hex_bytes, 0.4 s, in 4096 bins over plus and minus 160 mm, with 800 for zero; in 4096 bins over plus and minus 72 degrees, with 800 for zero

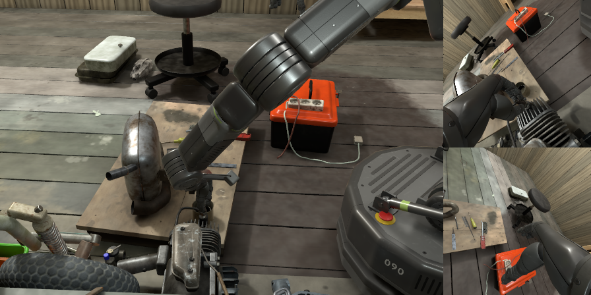R 198 363 1231, 0 100 0, -65 0 76, 96, tips 15 -12 123, 21 106 124, 4 106 125, -13 107 122, -28 104 102. L -46 716 762, 0 100 0, -18 0 -98, 8, tips 16 -35 124, 24 -56 125, 7 -59 126, -10 -43 56, -22 -42 51. Camera 965, 0 58 82, 100 0 0

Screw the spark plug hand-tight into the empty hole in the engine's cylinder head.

7FA7FE7FD8008008000008008008008008008008008008008008008008008008007F97E6801804805390DD98008008008017D88007FF7F37FF8018038277FC800828
